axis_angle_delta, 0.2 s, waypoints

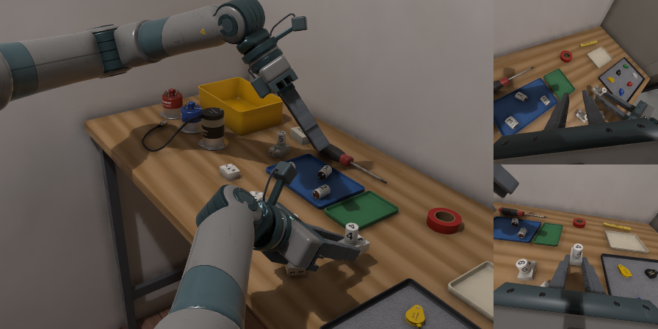R 691 300 850, 68 50 -54, 60 -80 0, 29. L 648 454 968, 58 -25 -77, 10 -92 37, 33. Camera 584 -402 1392, -7 87 -49, 100 8 1

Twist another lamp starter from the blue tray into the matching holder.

right position: 0.7 0.2 -3.1; rotation: -0.08 0.18 -0.98 8.2; gripper: 0.0
left position: 0.0 3.3 -5.4; rotation: 0.42 0.26 0.87 20.2
